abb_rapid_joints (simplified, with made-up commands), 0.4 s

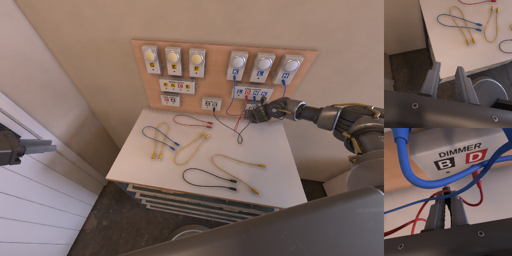R joints 63 55 -87 82 -32 -38 120, 649 -496 118, 61 -24 -76, -37 -93 0, 11. L joints 40 76 -25 118 -68 7 79, 489 390 337, 44 -50 -74, -75 -67 0, 25. Torso joints 873. Base. Head -13 50. Camera 126 -17 744, 63 -14 -77, -22 -98 0
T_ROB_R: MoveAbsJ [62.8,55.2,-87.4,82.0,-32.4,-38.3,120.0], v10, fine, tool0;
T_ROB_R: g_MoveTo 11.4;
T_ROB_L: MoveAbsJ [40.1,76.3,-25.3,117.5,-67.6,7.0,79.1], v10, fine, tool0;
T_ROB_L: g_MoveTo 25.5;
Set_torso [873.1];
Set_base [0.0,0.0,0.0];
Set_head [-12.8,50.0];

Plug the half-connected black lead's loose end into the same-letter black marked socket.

T_ROB_R: MoveAbsJ [62.0,55.9,-88.2,82.1,-27.1,-39.3,117.2], v30, fine, tool0;
T_ROB_R: g_MoveTo 0.0;
T_ROB_L: MoveAbsJ [40.1,76.3,-25.3,117.5,-67.6,7.0,79.0], v10, fine, tool0;
Set_base [-0.1,0.0,0.0];
